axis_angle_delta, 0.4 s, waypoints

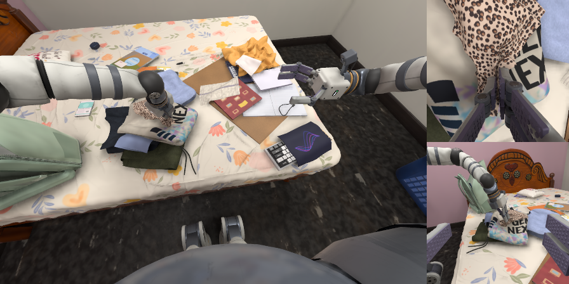R 430 -268 304, 19 98 -7, 98 -20 -10, 120. L 536 124 117, 34 9 -94, 69 -70 18, 3. Camera 130 -10 593, 46 -7 -89, -16 -99 0

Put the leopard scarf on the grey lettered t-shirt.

right position: 0.0 0.0 0.0
left position: -1.0 -1.0 -1.5; rotation: -0.94 0.04 -0.34 0.2; gripper: 0.0
